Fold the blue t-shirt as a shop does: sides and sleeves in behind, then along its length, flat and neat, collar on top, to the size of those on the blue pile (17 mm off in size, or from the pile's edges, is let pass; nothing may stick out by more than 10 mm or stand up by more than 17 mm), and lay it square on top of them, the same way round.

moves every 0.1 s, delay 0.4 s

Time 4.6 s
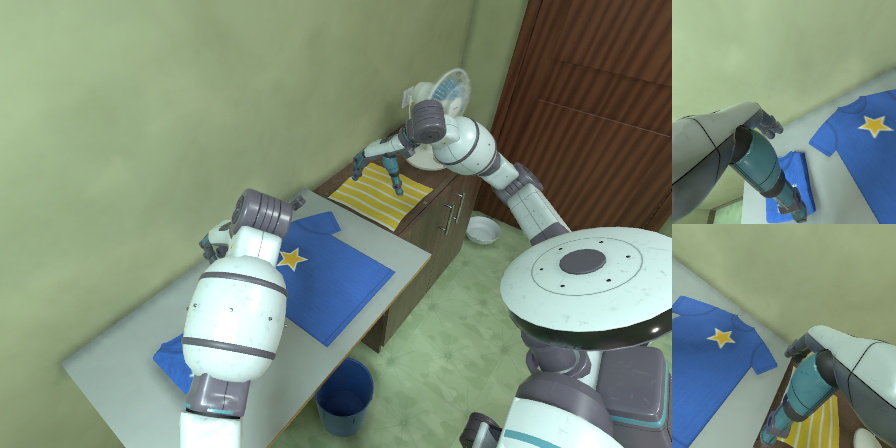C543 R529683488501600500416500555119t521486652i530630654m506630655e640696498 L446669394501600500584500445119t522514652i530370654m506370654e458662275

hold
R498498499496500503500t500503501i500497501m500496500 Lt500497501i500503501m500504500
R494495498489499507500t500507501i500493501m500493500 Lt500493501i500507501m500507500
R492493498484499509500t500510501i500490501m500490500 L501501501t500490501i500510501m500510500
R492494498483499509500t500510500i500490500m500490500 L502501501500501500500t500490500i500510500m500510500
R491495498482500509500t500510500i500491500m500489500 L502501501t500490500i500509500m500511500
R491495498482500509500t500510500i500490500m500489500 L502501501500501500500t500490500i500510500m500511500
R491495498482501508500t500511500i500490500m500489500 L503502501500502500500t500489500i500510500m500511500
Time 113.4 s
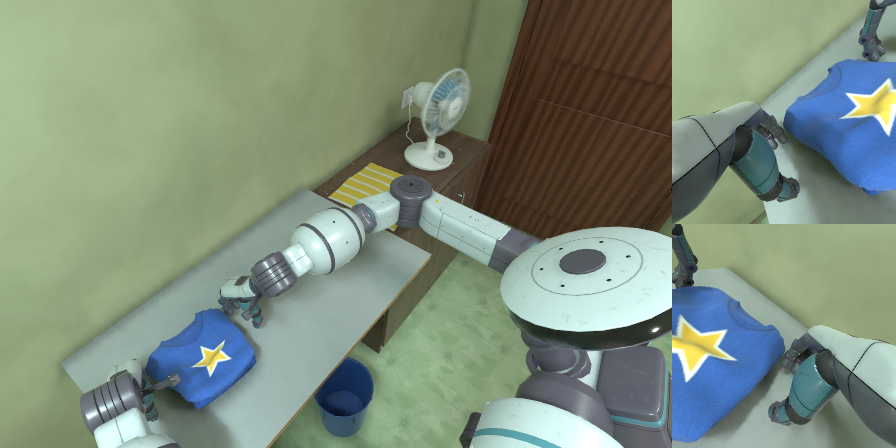C543 R436733406500600500416500554066t521515653i530601654m506601655e549682464 L388732349500600500562500421066t522485653i530399655m506399654e470700239

R497498495 L504498504
R497497494500501500500 L504497504
R497497495500501500500 L504496504
R497496496500502500500 L504496505
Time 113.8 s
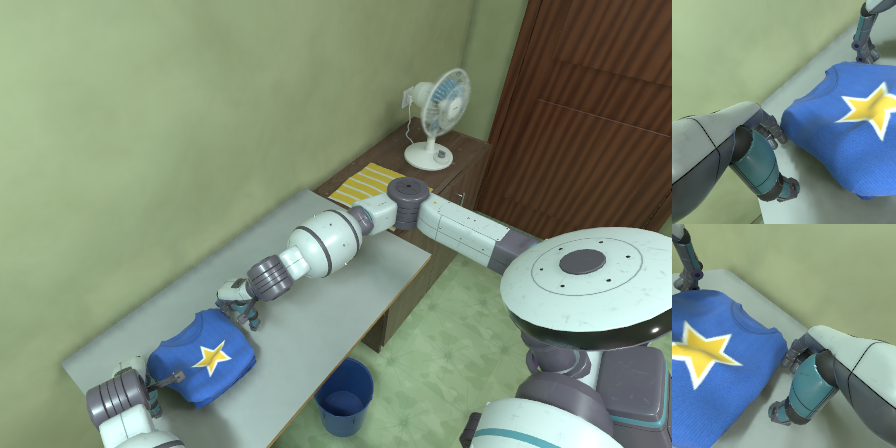C543 R434733405500600500417500556066t521515653i530601654m506601655e547682462 L390732351500600500562500421066t522485653i530399655m506399654e470699239

R498497496 L505497505
R498497495500501500500 L504497504
R497497495500501500500 L504496504
R497496495500502500500 L504496504
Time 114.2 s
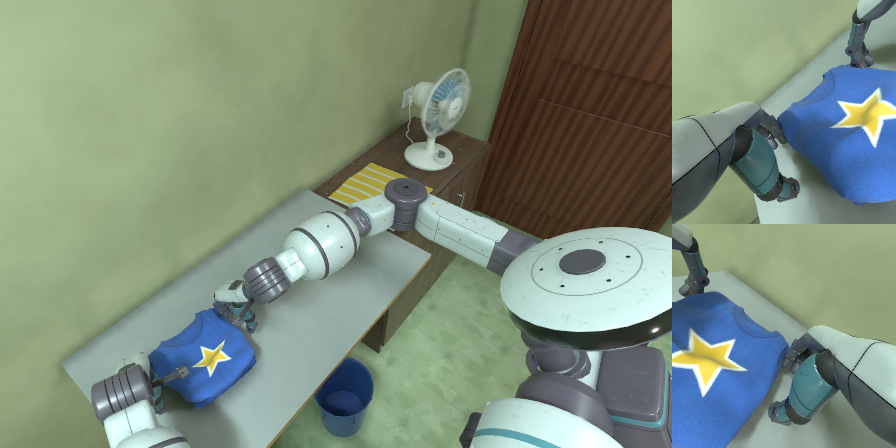C543 R433732402500600500418500557066t521515653i530601654m506601655e545681460 L391731352500600500562500421066t522485653i530399655m506399654e469699240

R497497496 L504497504
R497498496 L504497504
R498498496 L505498504
R498498496 L504498504
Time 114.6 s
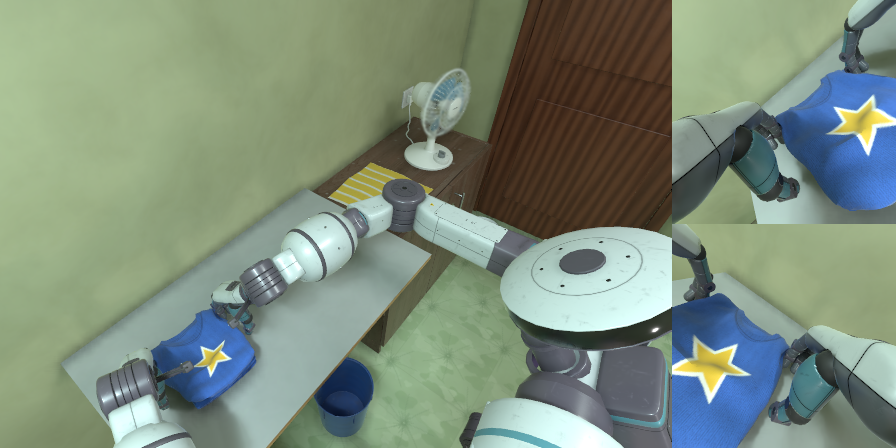C543 R432731401500600500419500559066t521515653i530601654m506601655e543680458 L393729354500600500562500421066t522485653i530399655m506399654e469699240

R498499496 L504499504
R498499497 L504499504
R498499497 L504499504
R499499497 L504499505
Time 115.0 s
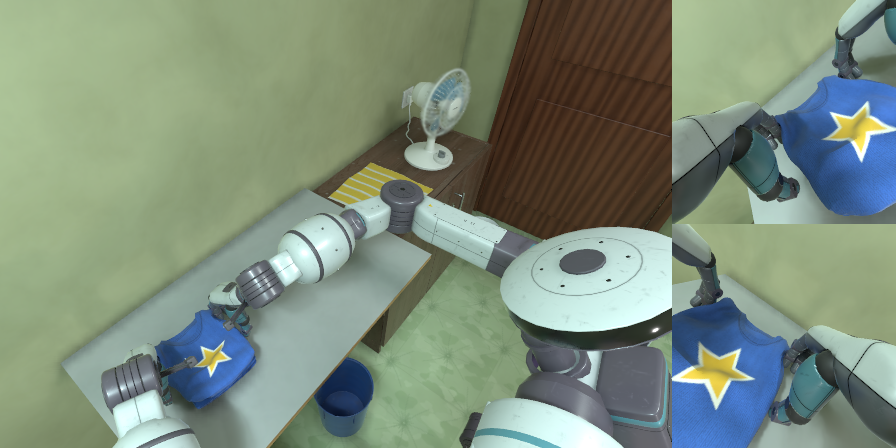C543 R431729399500600500420500560066t521515653i530601654m506601655e542680456 L395728356500600500562500421066t522485653i530399655m506399654e469698241

R499499497 L504499505
R498500497 L504500504
R498500497 L503500503
hold
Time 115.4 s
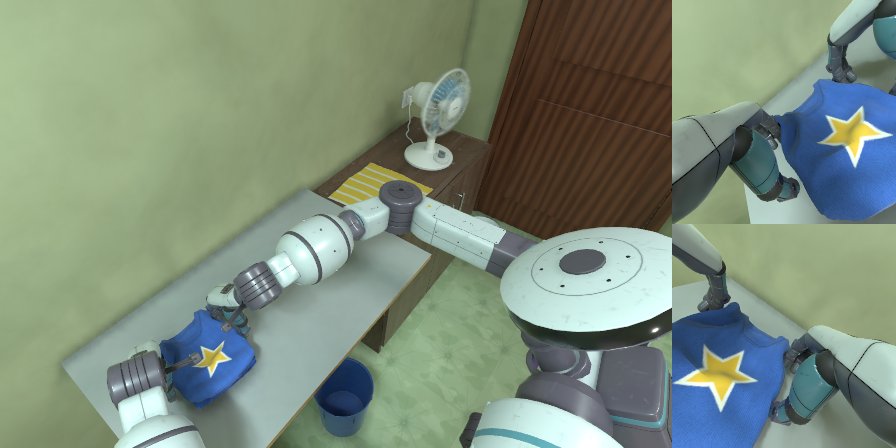C543 R430729397500600500420500560066t521515653i530601654m506601655e541679455 L397727358501600500562499421066t522485653i530399655m506399654e468699242

L501500501
hold
hold
Li500499500
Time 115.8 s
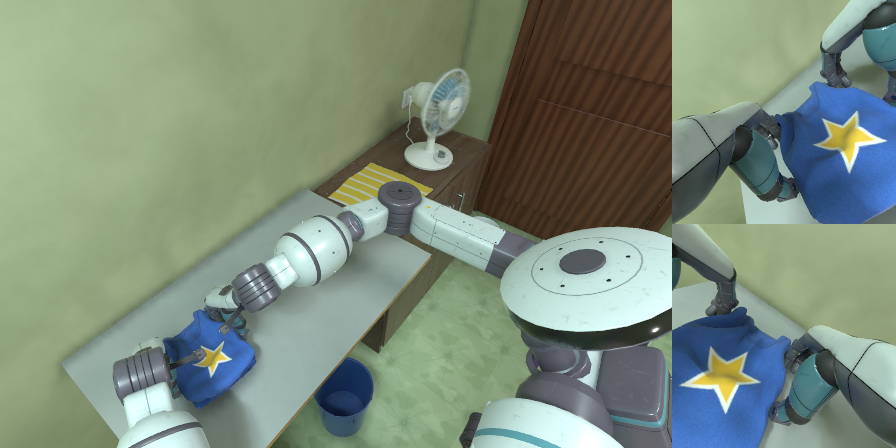C543 R429729396500600500420500560066t521515653i530601654m506601655e540679454 L399727359500600500562500421066t522485653i530399655m506399654e468699242

hold
R501501501 L499501498
R502501502 L497501496
R503501504 L496502495
R503501504 L496502495
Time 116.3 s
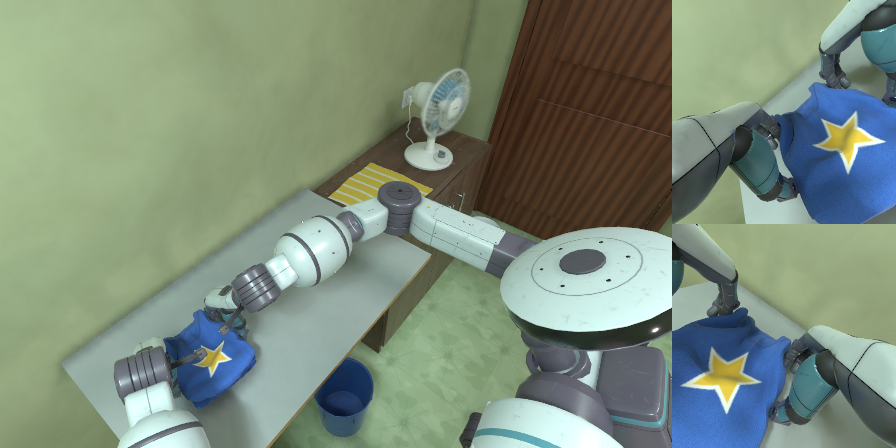C543 R429729396500600500420500560066t521515653i530601654m506601655e540679454 L399727360500600500562500421066t522485653i530399655m506399654e468699242

R504502505 L496503494
R505502505 L495503492i500501500
R506502505 L495503490
R506502504 L495504490i499501500e503496493
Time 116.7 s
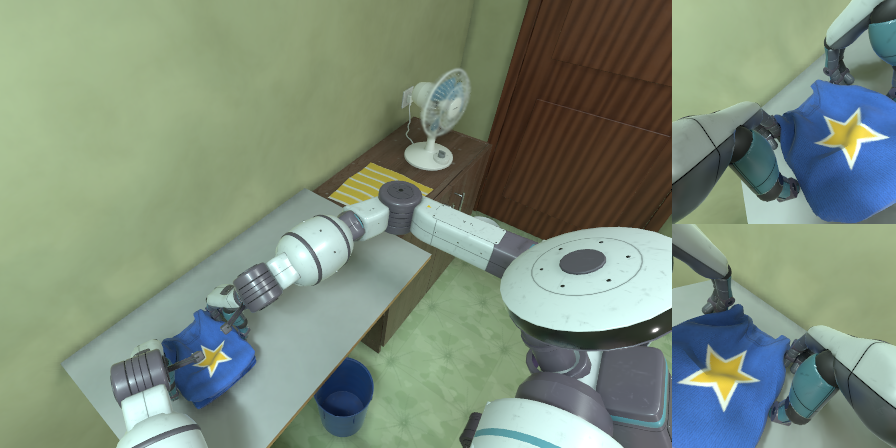C543 R430729397500600500420500560066t521515653i530601654m506601655e540679455 L398728358501600500562500421066t522485653i530398655m506399654e468699242

R507502505 L495504489499500500500
R509501505 L496501488
R510501504 L497500488
R510500502 L498499488
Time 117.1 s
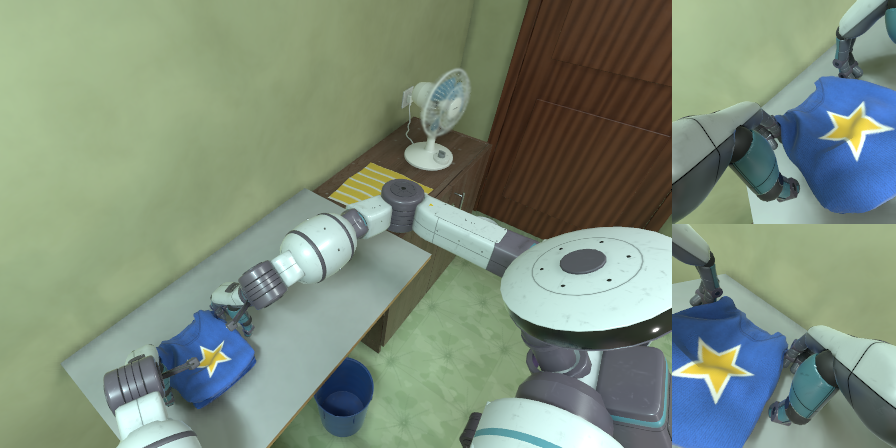C543 R433730399500600500420500560066t521515653i530601654m506601655e542680457 L396728355500600500562500421066t522485653i530398655m506399654e469699240

R509500502 L499500489
R509500501 L500500490
R507500500 L501500492
R505500499 L501500493
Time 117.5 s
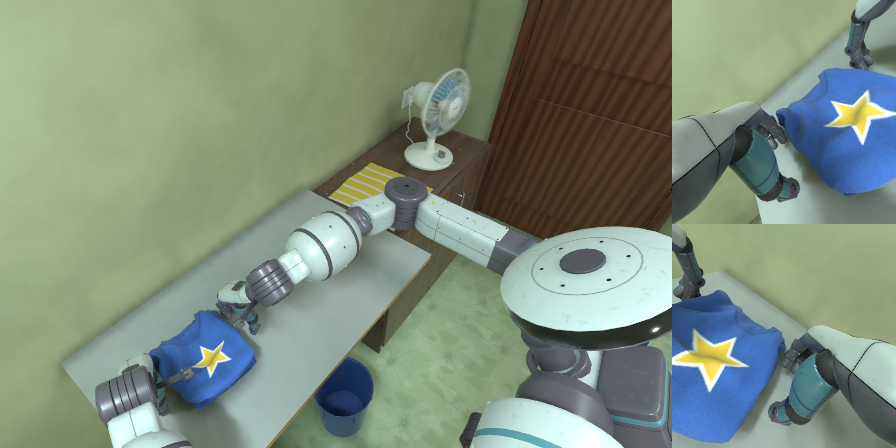C543 R436730401500600500420500560066t521515653i530601654m506601655e545680460 L394729350500600499562500421066t522485653i529399655m506399654e471698237

R503500499
hold
hold
hold
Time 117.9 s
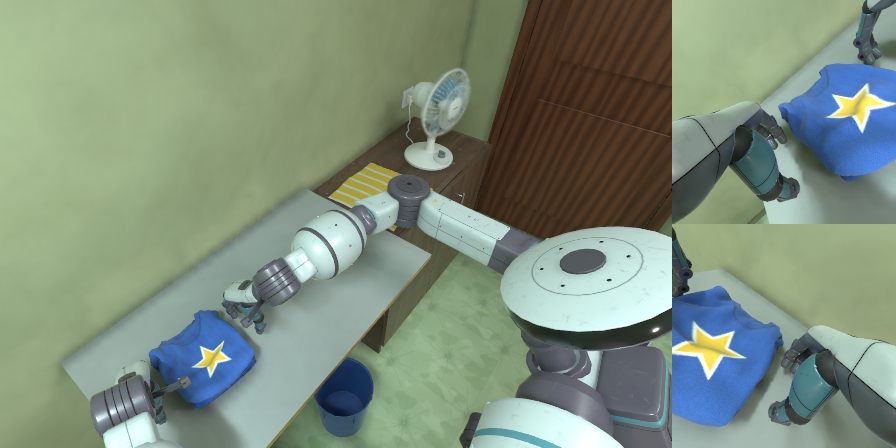C543 R440730401500600500420500560066t521515653i530601654m506601655e547680462 L394729346500600500562500421066t522485653i529399655m506399654e472697234

R501496500t500503500i500496500m500496500 L500498500500501500500t500496500i500503500m500503500
R501492500501498500500i500498501m500499500 L500496499500502500500t500495500i500507500m500505500
R501489501501497500500t501513499i500492500m500496499 L499493499500503500500t500495500i500505500m500505500
R501488502500497500500t500502500i500498500m500497500 L499491499500504500500t500496500i500505500m500505500
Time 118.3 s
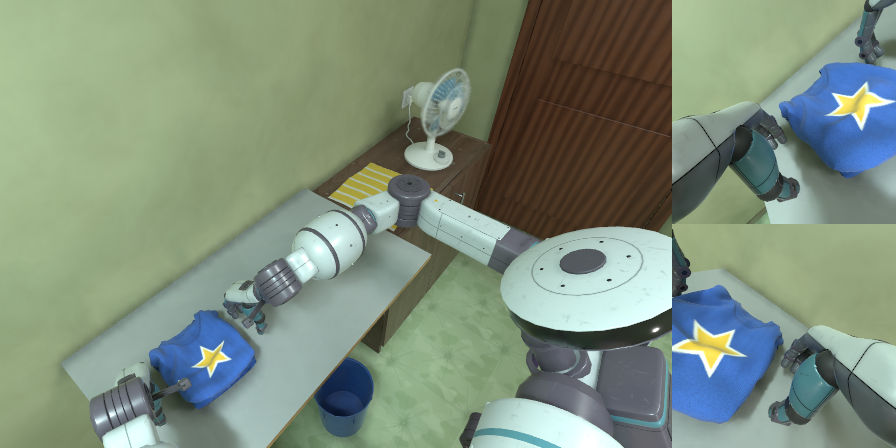C543 R440730401500600500420500560066t521515653i530601654m506601655e547680463 L394729345500600499562500421066t522485653i529399655m506399654e473697233

R501487502500497500500t500505499i500496499m500496499 L498488500500506500500t500496500i500505500m500505500
R501486502500497500500t499497500i500501500m500499500 L498486500500507500500m500504500
R501486502500496500500 L497485500500508500500t500501500i500501500m500501500
R502486502499496500500 L497485500500510500500t500493499i500505499m500502499
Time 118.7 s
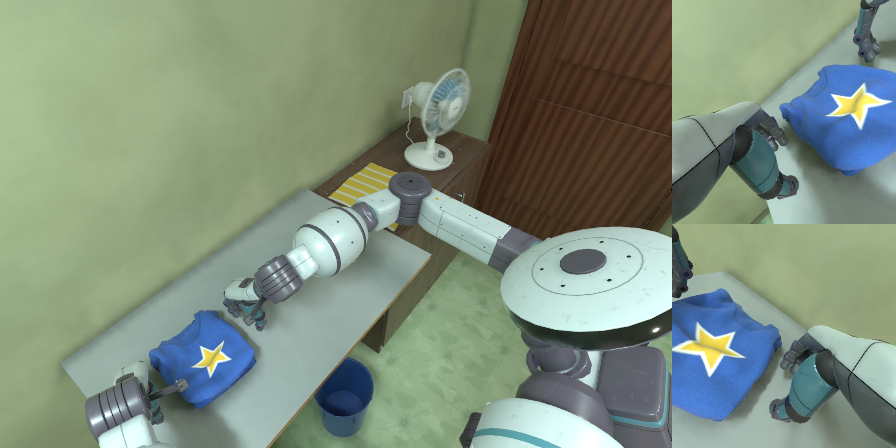C543 R441727401500600501418500558054t522523653i530596655m506598654e548678463 L394727345500600499559500419056t522480653i529404655m506404654e472697233

R502485503500496500500 L496485501500512499500t500499500i501500500m500501500
R502484503500495500500t500499500 L496486503500513499500t500498500i500501500
R502484503500495500500 L496487505500514500500i500498500
R502484504500495500500 L495488505500514500500i500499500
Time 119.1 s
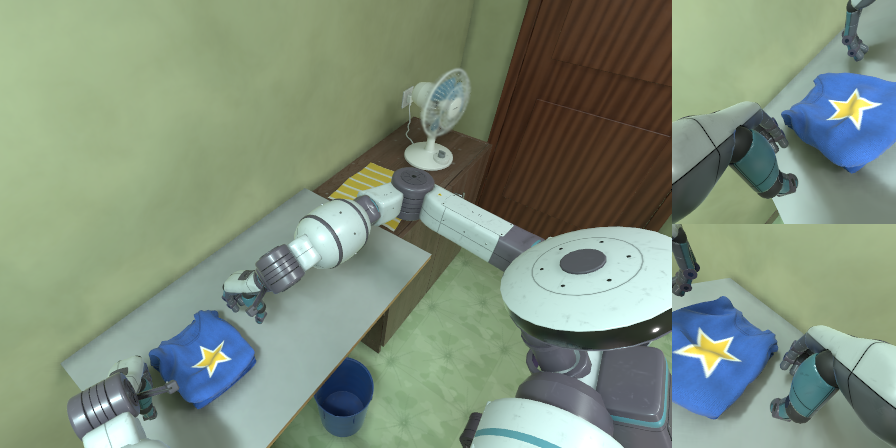C543 R441721402500600501416500554054t521521653i530596655m506596654e549675465 L393721345500600500550500413049t522478653i529409655m506408654e471696235

R502484504500495500500 L495489507500515500500e490495520
R502484504500495500500e505497504 L495491508499517500500e489494523
R502485504500495500500 L495492510499518500500
R502485505499495499500 L494494511500517500500
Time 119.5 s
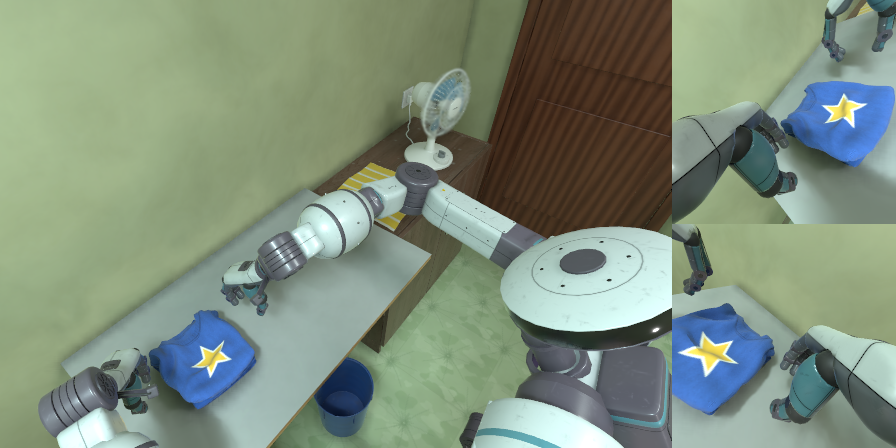C543 R442714403500600501412500548055t521520653i530596655m506596654e551672466 L391715346500600500531500405046t522475653i530410654m506409654e468695240

R502485506499495499500 L494494512500517499500
R502485505500495500500 L495496512499518499500
R502486505500495500500 L496497513499517500500
R503486506500495500500 L496498513499517500500
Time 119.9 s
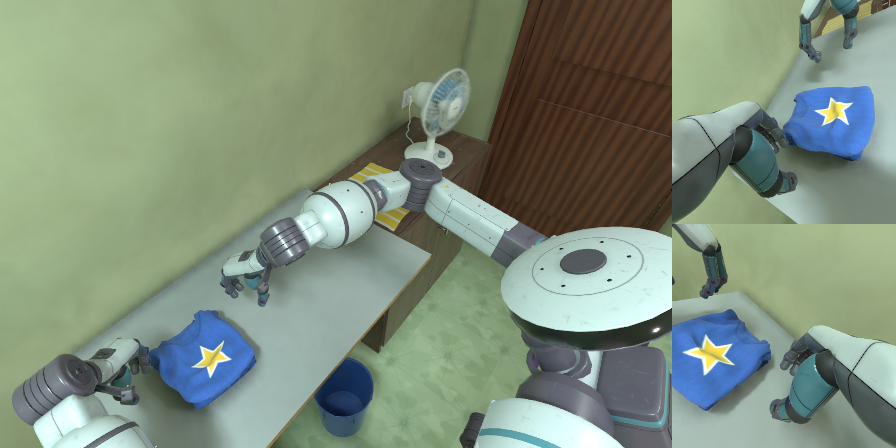C543 R443708405500600501409500541055t521520653i530596655m506596654e554670468 L389711350500600500506500400046t522475653i530409654m506409654e464693250

R503487506500495500500 L496500513499516500500
R503487506500495500500 L497501513500515500500
R502488507500495500500 L497502513500514500500
R502488506500495500500 L497502513499513500500
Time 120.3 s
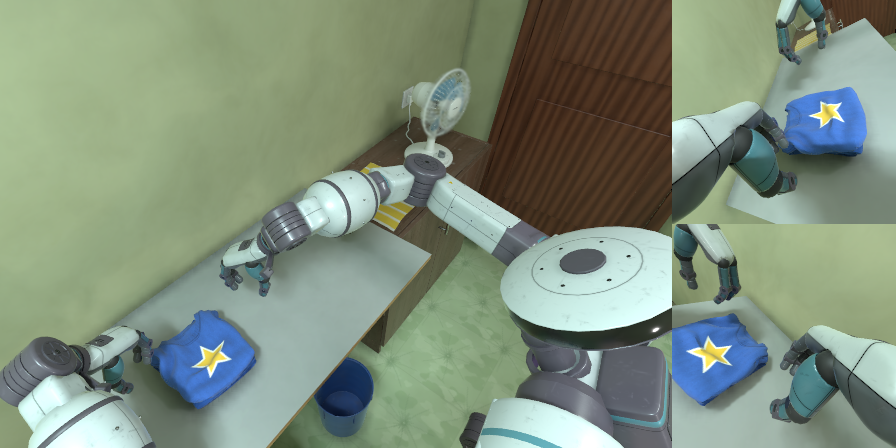C543 R444701407501600500406500534055t521520653i530596655m506596654e556668470 L387710355500600500481500402046t522475653i530409654m506409654e460692263

R502490506499496500500 L498503513499512500500
R502490507499496500500 L499504512499511500500
R502491507500496500500 L500504511499509501500
R502491506500496500500 L500504511499508501500
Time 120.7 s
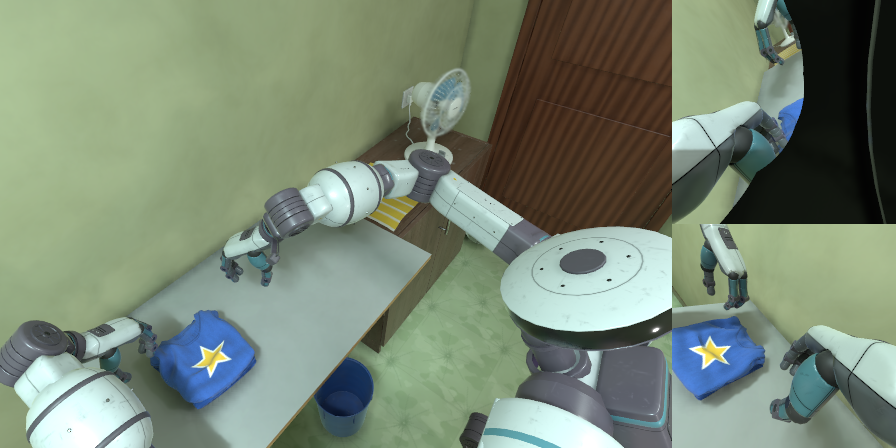C543 R445696410501600501404500527055t521520653i530596655m506596654e559666472 L386710361501600501459501409046t522475653i530409654m506409654e457689277

R502493505500496500500 L500504509500507500500
R502493505500496500500 L500504509500506500500
R502494505500497500500 L500504507499505500500
R502494505500497500500 L500503506499504500500
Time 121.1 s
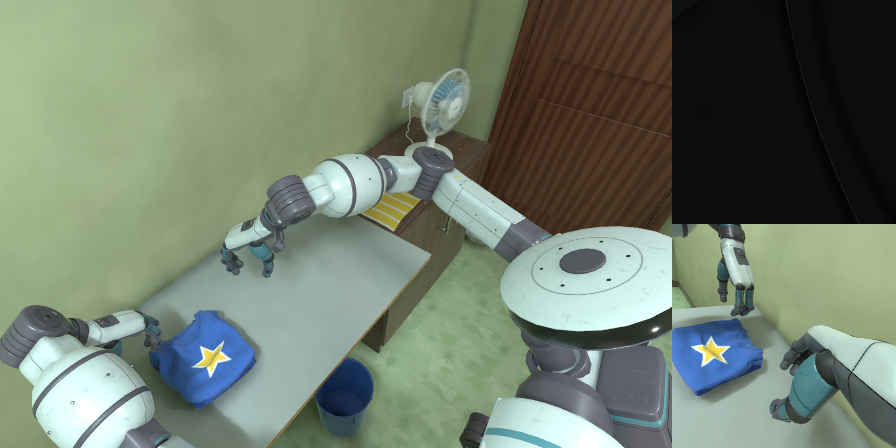C543 R446692413500600500402500521055t521520653i530596655m506596654e561665474 L386712366500600500446500416046t522475653i530409654m506409654e456687288

R502495505500497500500 L500502504
R501496504500497500500 L501502503500501500500
hold
R500499501
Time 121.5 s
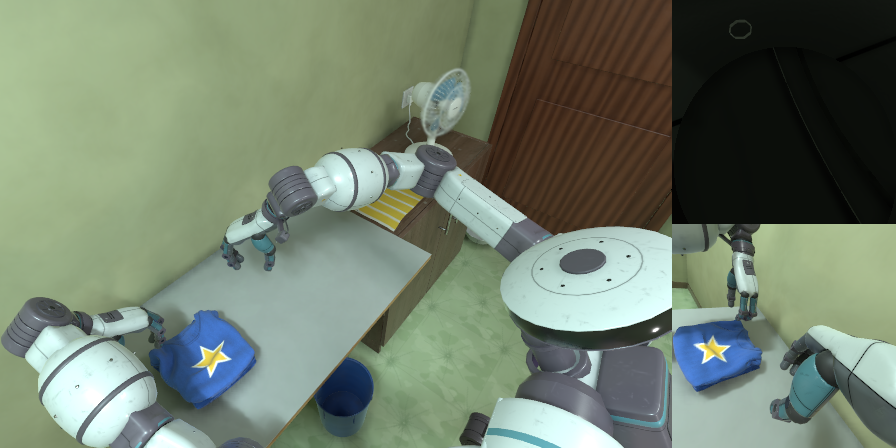C543 R447689415500600500401500516055t521520653i530596655m506596654e563664475 L386714369500600500438500421046t522475653i530409654m506409654e456685295

R500500500
hold
hold
hold
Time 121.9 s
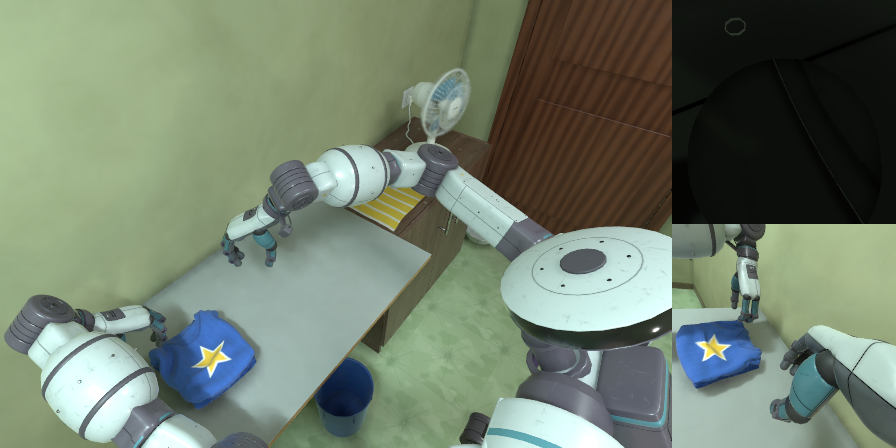C543 R447688416500600500401500512055t521520653i530596655m506596654e564664476 L386714370500600500437500422046t522475653i530409654m506409654e456685297

hold
R500500500499501500500
R499500499498502500500
R499500499498502500500
R499500498497503500500
R498500498496505500500e499498499
R498501497494506500500
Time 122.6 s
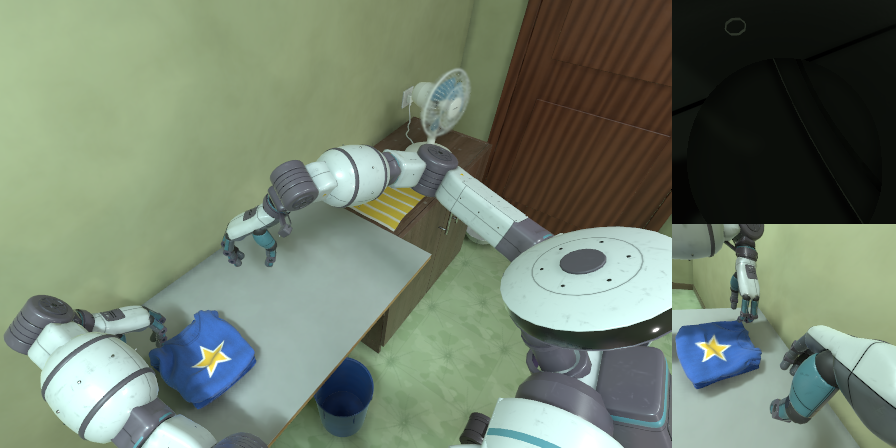C543 R447688416500600499401501513055t521520653i530596655m506596654e564664476 L386714370500600500437500422046t522475653i530409654m506409654e456685297

R497500497493507500500
R497500497493508500500e500500500
R496500496492509500500
R496500496491509500500e500499500
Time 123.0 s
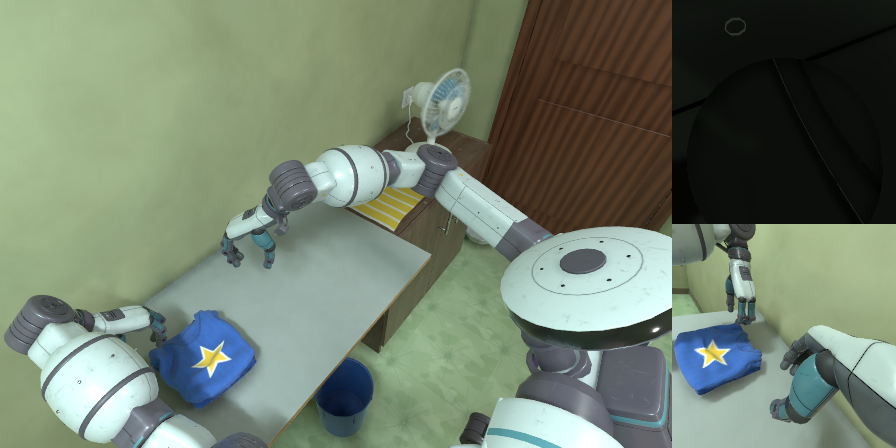C543 R446688415500600494402501519055t521520653i530596655m506596654e564664476 L386714370500600500437500422046t522475653i530409654m506409654e456685297

R495500495490510499500e500498499 Le500497498
R495499495489512499500e499499499
R494499495488513499500e499500499
R494500496487514499500e500500500
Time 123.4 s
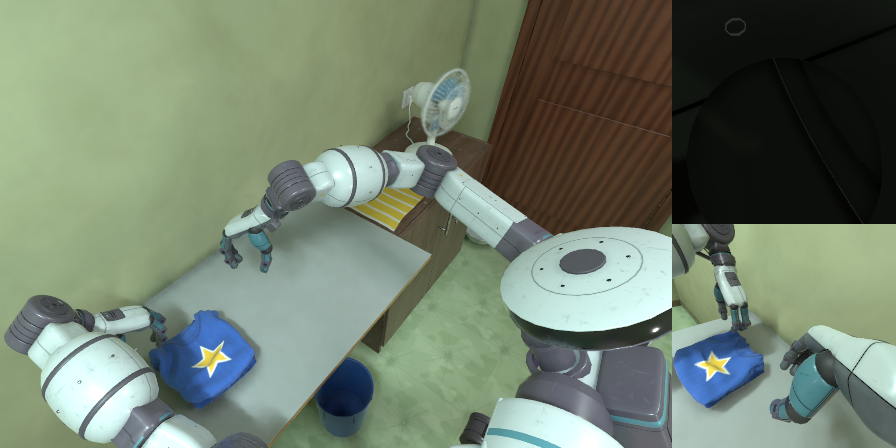C543 R445688413499598483405504531055t521520653i530596655m506596654e563665476 L386714370500600500437500422046t522475653i530409654m506409654e456685297

R493499496486515499500e498502499
R493499496486516498500e498503499
R492498496485517498500e499500499
R492498496485517498500e499500499
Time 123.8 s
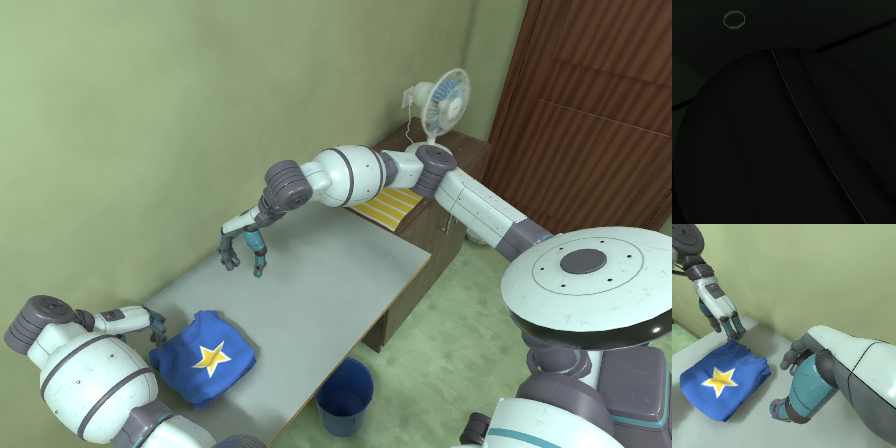C543 R442687410495594467412512546055t521520653i530596655m506596654e563664475 L386714370500600500437500422046t522475653i530409654m506409654e456684297

R491498497484518498500e497501498 L500499500
R491500498484519497500e497501498
R490499499483520497500e497500498
R490498499483521496500e499500499
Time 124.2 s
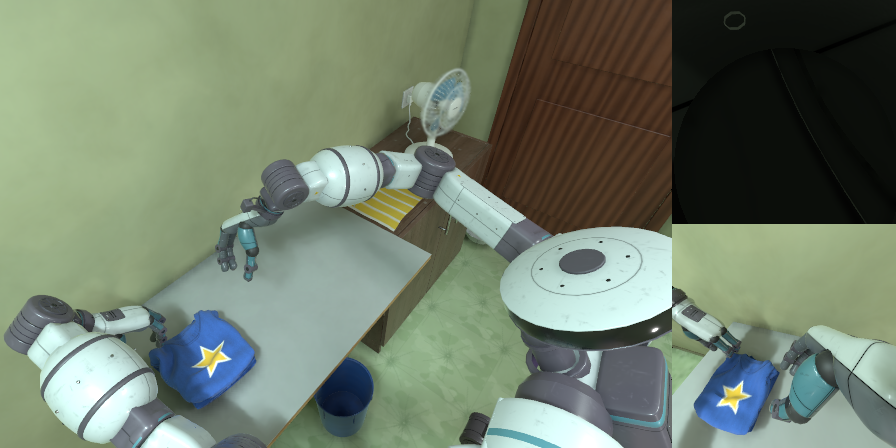C543 R439686408487585449426526562055t521520653i530596655m506596654e562665475 L386714370500600500437500422046t522475653i530409654m506409654e456684297

R490499499482522496500e497502498
R490499501482522496500e497501498
R490499502481522495500e499500499
R490499503481523494500e496500497
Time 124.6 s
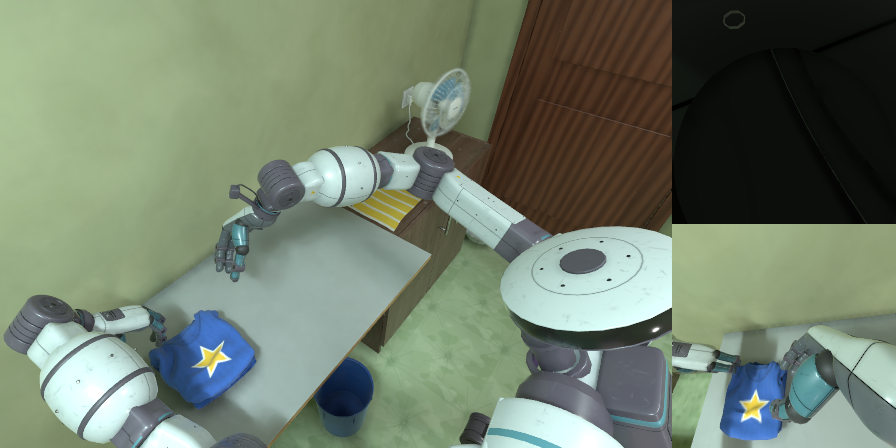C543 R434685406473572435447545572055t521520653i530596655m506596654e561665474 L386714370500600500437500422046t522475653i530409654m506409654e456684297

R490500504481524494500e496500497
R490501504481524493500e498500498
R492502505481525493500e497501498
R492502506481525492500e496501497
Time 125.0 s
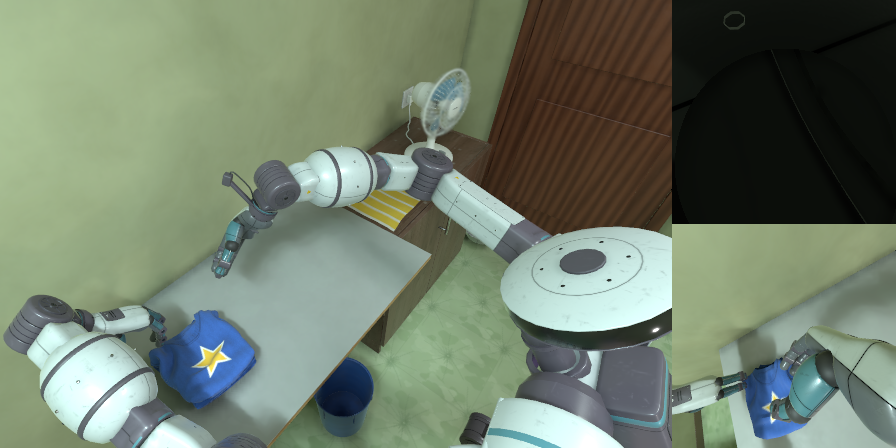C543 R429684406455555430474568569055t521520653i530596655m506596654e560665474 L386714370500600500437500422046t522475653i530409654m506409654e456684297

R492503506480525492500e497502498
R493503506480525492500e497501498
R495506506481525491500e497502498
R495504506481525490500e497499497
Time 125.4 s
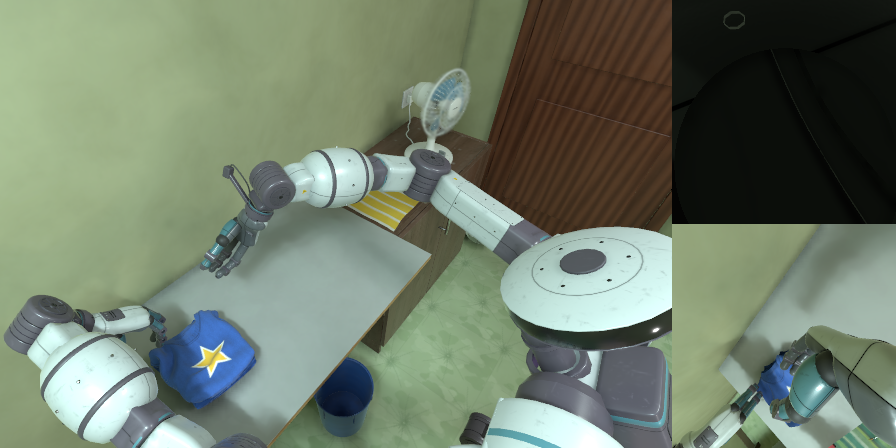C543 R424684409434541437505586551055t521520653i530596655m506596654e559666473 L386714370500600500437500422046t522475653i530409654m506409654e456684297

R496506506481526489500e497501497
R497507506481526489500e497499497
R498508506481525489500e498500498
R499507505481525489500e498500498
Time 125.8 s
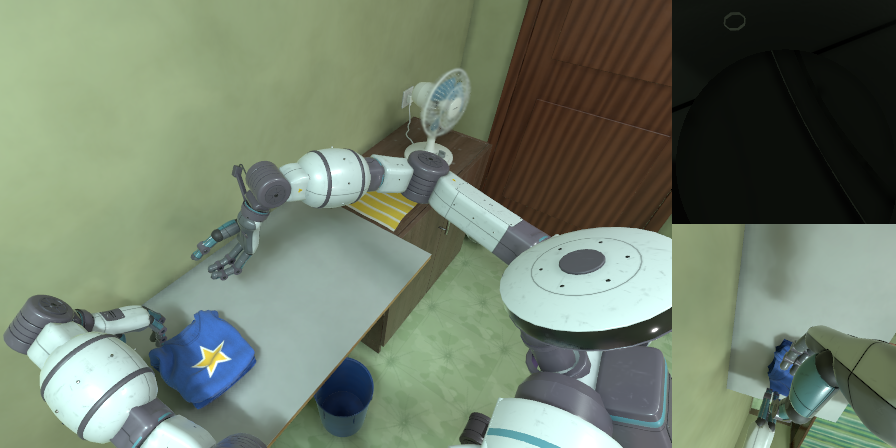C543 R421685412418534454529594517055t521520653i530596655m506596654e558666472 L386714370500600500437500422046t522475653i530409654m506409654e456684297

R500509504481525489500e496504498
R500507502481524489500e497501498
R501508502481523488500
R502506501482523488500
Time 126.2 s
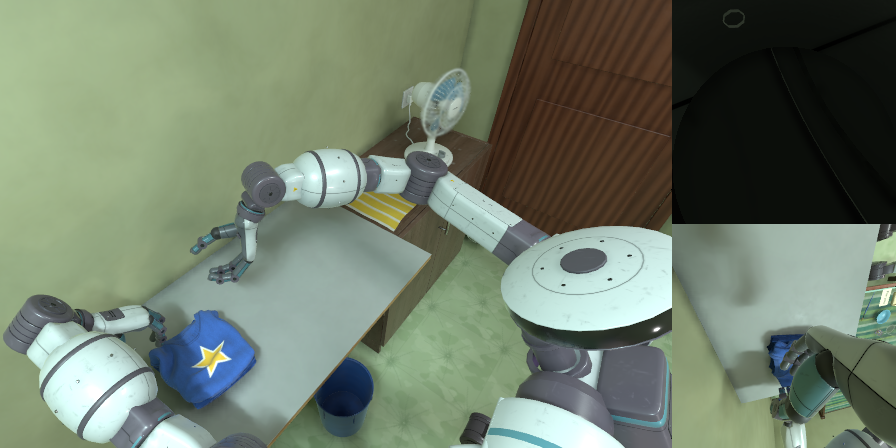C543 R419688416410537477542588476056t521520653i530596655m506596654e557666471 L386714370500600500437500422046t522475653i530409654m506409654e456684297

R503508500482523487500
R503507498483523487500
R503507498483522487500
R503506497484521488500
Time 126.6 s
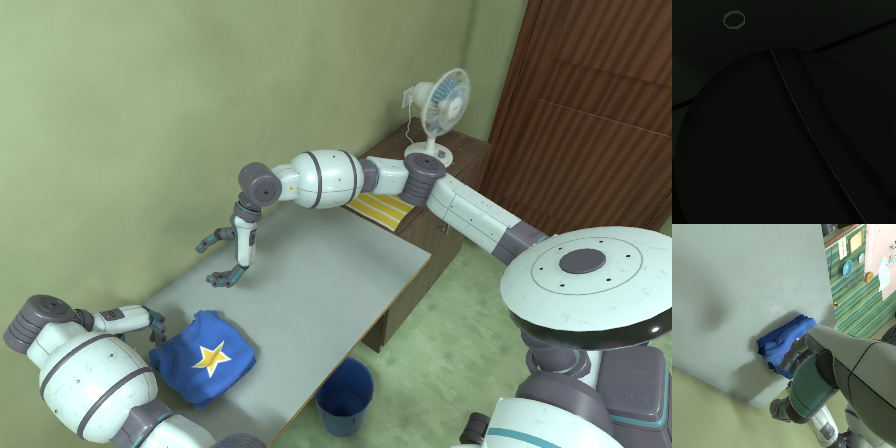C543 R420692418413549498540568439056t521520653i530596655m506596654e556667470 L386714370500600500437500422046t522475653i530409654m506409654e456684297

R503505497484520488500
R503504496484520488500
R503503496485519488500
R503503495485518488500
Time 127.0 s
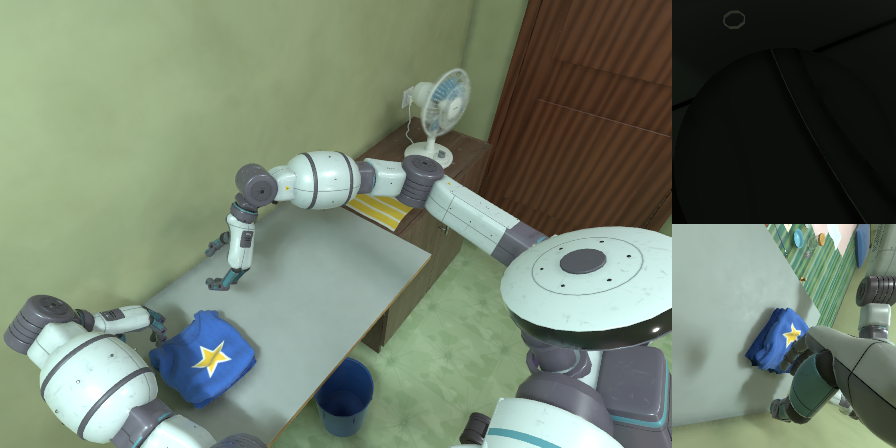C543 R421696418425565511524543413056t521520653i530596655m506596654e554668469 L386714370500600500437500422046t522475653i530409654m506409654e456684297

R503502494486517489500
R502502494487517489500
R502501494487516489500
R501500494488515490500
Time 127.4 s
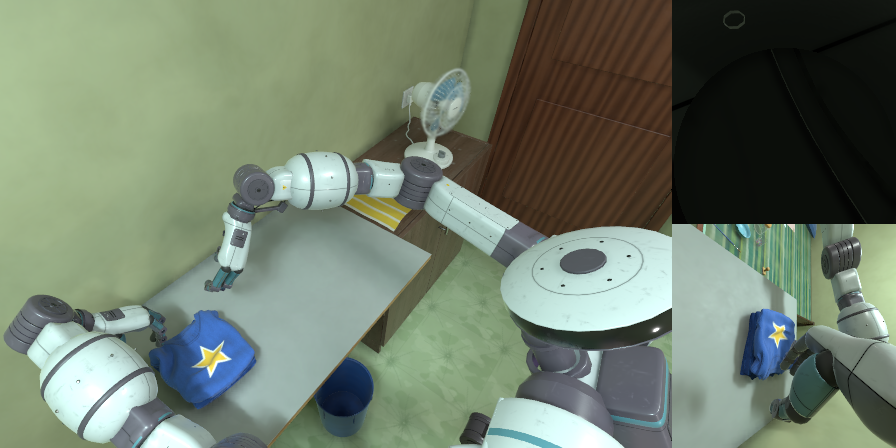C543 R423698416442580514502519402056t521520653i530596655m506596654e553669468 L386714370500600500437500422046t522475653i530409654m506409654e456684297

R501500495489513490500
R501499495489513491500
R501500495490512491500
R501499495491511492500
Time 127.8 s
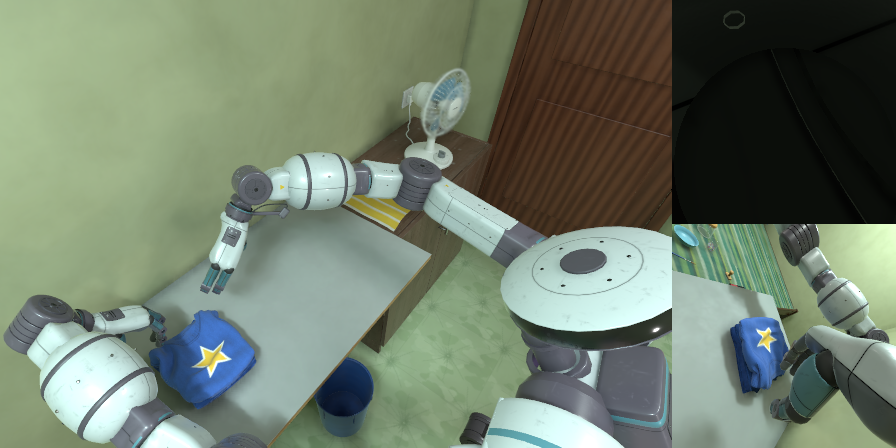C543 R425699413459591510479501402056t521520653i530596655m506596654e553669467 L386714370500600500437500422046t522475653i530409654m506409654e456684297

R500499495491510492500
R500499496492509493500
R500499496493508494500
R500499497494508494500
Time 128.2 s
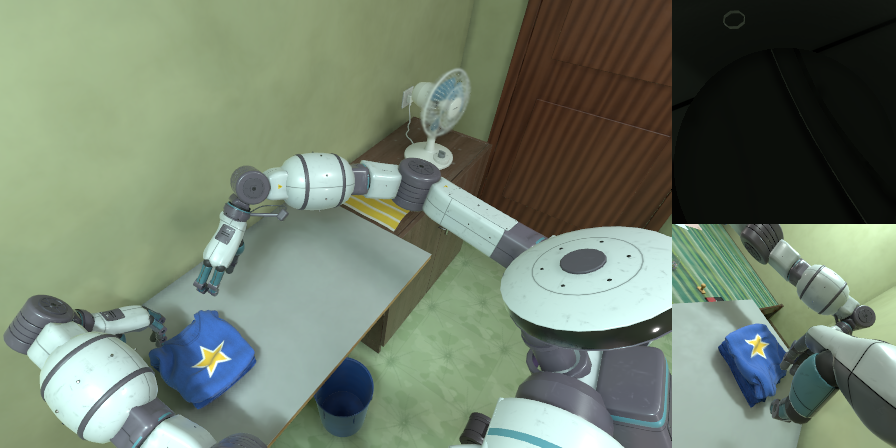C543 R426699411473596501460490409056t521520653i530596655m506596654e552669467 L386714370500600500437500422046t522475653i530409654m506409654e456684297

R500499497494507495500
R499498497495505496500
R499499498496504497500
R500499499497503498500
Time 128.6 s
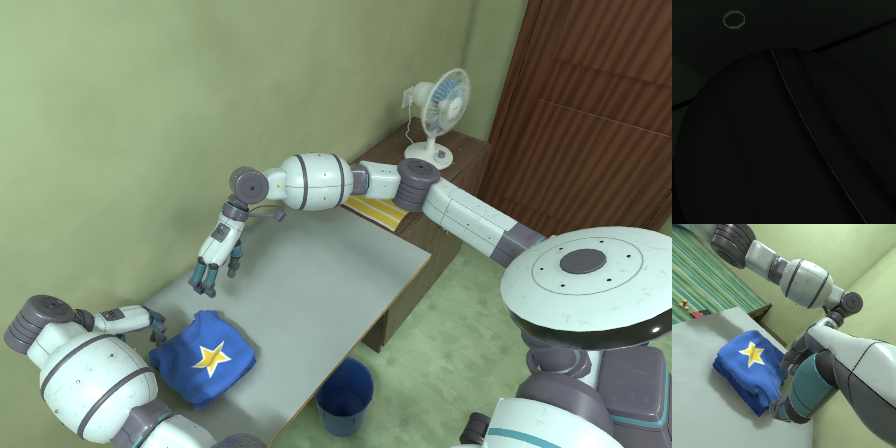C543 R427699408483598493447485417056t521520653i530596655m506596654e552669466 L386714370500600500437500422046t522475653i530409654m506409654e456684297

R500500500498502498500
hold
R500500499500501500500
R500500500
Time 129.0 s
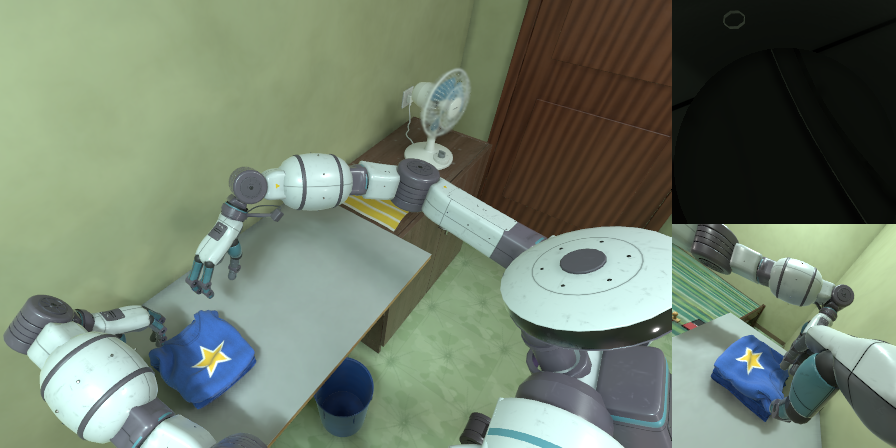C543 R426698407488598487440483422056t521520653i530596655m506596654e551669466 L386714370500600500437500422046t522475653i530409654m506409654e456684297

R500499500500500500500
hold
R500500500
L500503500
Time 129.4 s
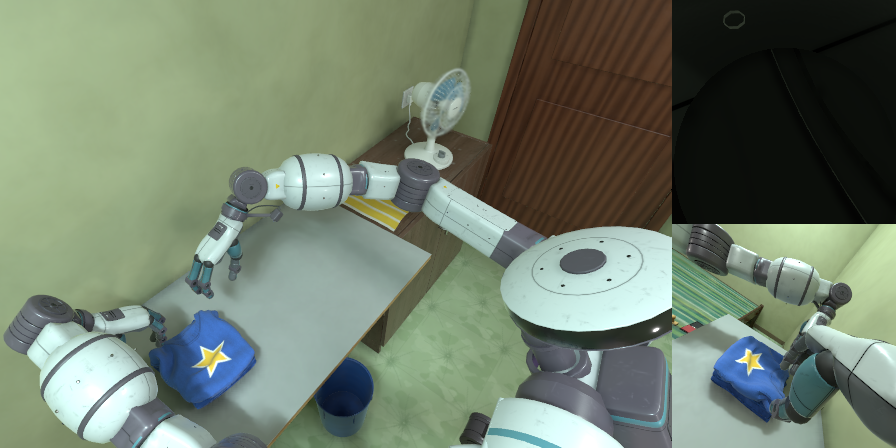C543 R427698407489598487438483423056t521520653i530596655m506596654e551669466 L386714370500600500437500422046t522475653i530409654m506409654e456684297

L500505500
L500506500
L500506500
L500506500
